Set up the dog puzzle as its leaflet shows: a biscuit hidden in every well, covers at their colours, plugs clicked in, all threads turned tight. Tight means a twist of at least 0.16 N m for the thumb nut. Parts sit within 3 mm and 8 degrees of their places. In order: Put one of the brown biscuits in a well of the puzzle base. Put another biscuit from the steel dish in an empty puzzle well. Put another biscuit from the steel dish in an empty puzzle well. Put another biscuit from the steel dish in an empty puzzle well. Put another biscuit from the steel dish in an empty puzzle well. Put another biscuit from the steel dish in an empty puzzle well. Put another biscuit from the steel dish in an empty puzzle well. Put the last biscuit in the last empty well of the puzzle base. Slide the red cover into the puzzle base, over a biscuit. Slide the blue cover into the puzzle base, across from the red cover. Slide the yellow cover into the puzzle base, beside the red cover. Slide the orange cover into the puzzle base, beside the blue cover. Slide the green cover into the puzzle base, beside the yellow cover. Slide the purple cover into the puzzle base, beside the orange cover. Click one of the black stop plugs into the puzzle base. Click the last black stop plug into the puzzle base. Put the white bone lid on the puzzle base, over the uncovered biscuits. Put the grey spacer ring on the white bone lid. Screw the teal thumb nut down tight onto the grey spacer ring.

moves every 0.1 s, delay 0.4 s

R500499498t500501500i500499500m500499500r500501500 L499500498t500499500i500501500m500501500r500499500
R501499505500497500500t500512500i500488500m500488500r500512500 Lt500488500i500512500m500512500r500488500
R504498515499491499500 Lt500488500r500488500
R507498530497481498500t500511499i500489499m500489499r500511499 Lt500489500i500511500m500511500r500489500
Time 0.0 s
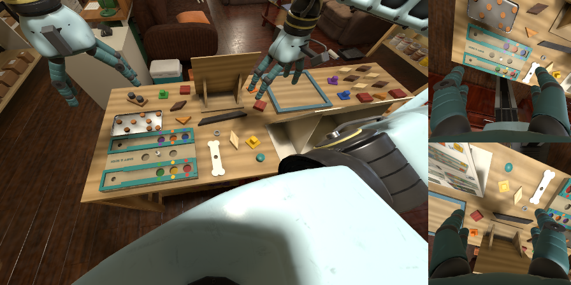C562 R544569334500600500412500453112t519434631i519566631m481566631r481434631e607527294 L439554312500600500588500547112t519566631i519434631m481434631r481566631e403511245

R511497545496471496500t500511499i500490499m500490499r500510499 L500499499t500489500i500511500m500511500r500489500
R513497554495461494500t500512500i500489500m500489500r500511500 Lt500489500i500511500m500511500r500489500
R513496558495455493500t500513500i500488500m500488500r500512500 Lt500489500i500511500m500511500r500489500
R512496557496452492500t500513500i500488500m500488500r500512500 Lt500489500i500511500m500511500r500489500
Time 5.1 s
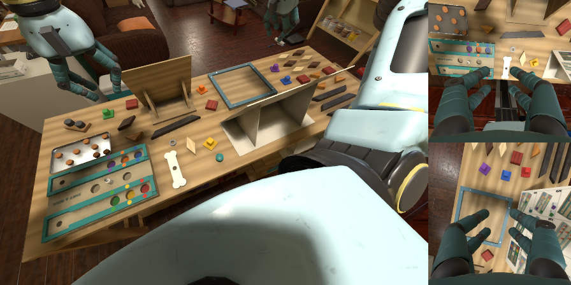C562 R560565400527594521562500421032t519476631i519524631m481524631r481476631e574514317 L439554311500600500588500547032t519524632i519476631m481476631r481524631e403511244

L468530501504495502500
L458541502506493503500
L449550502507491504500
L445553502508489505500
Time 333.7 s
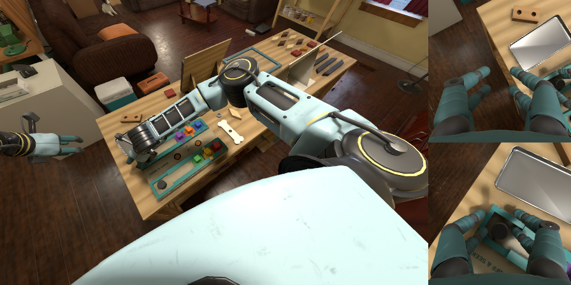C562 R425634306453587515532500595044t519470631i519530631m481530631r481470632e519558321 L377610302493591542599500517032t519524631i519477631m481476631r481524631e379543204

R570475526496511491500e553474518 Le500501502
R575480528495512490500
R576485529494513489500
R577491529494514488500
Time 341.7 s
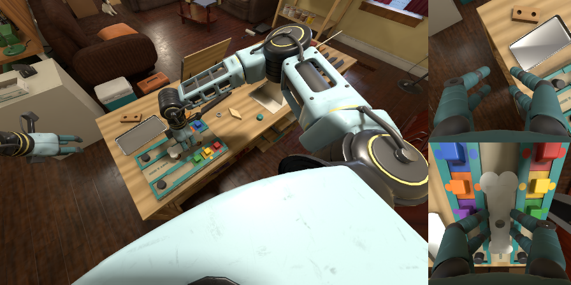C562 R471628317500600500562500421030t519477630i519524631m481524631r481478631e542547329 L377609302493591542599500517032t519524631i519477631m481476631r481524631e379543204

R502503499500501501500
R502505498
R502506498
R501507498
R501507499
R501507499
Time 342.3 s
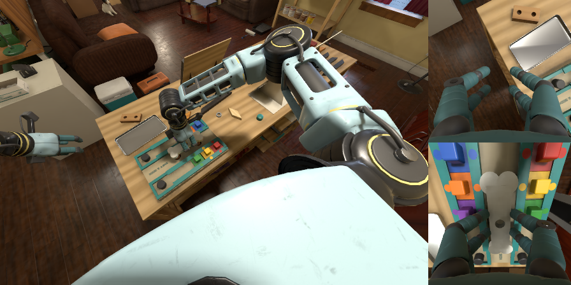C562 R471629317500600500561500421030t519477630i519524631m481524631r481478631e542547329 L377609302493590542599500517032t519524631i519477631m481476631r481524631e379543204

R501506500
R502506500
R502507500
R502507499
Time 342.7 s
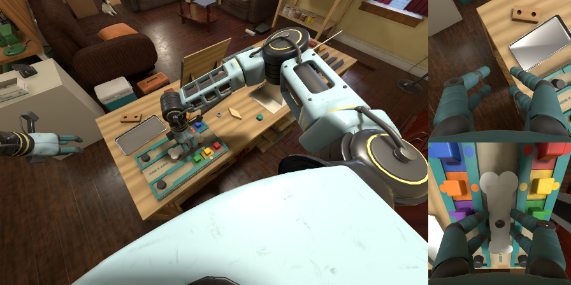C562 R471632316500600500561500421030t519477630i519524631m481524631r481478631e542548329 L377609302493591542599500517032t519524631i519477631m481476631r481524631e379543204

R501507499
R501507499
R501506499
R501506500
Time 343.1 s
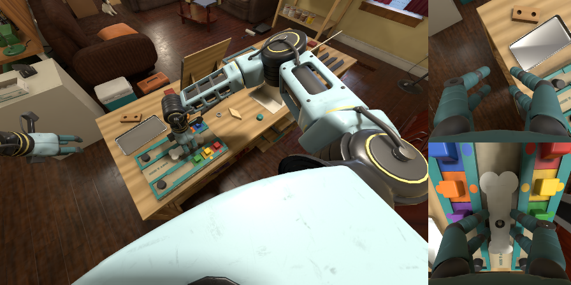C562 R471634316500600500561500421030t519477630i519524631m481524631r481478631e541550329 L377609302493590542599500517032t519524631i519477631m481476631r481524631e379543204

R501505500
R501504500
Rr500517495
hold
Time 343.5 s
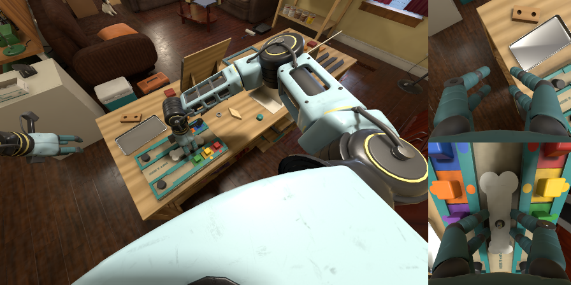C562 R471637316500600500561500421030t519477630i519524631m481524631r481478631e541551329 L377609302493590542599500517032t519524631i519477631m481476631r481524631e379543204

R502500499
hold
hold
hold
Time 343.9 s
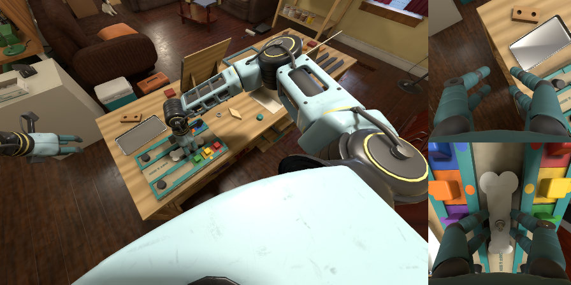C562 R471638316500600500561500421030t519477630i519524631m481524631r481477631e541552329 L377609302493590542599500517032t519524631i519477631m481476631r481524631e379543204

Rt500507498i500487496m500487496r500512496
Rt500502499i500496499m500496499r500504499
Rt500499500i500501500m500501500r500499500
Rt500498500i500503500m500503500r500497500
Rt500498500r500498500
hold
Rr500498500
Rt500499500i500501500
hold
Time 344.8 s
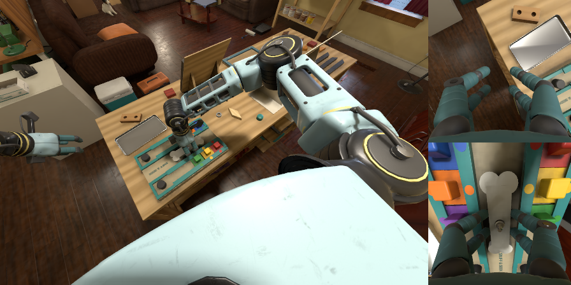C562 R471638316500600500561500421035t519474630i519526631m481527631r481475631e541552329 L377609302493591542599500517032t519524631i519477631m481476631r481524631e379543204

hold
R501498500
R501494500
R501484501
R502475505
R504469523
R507470542
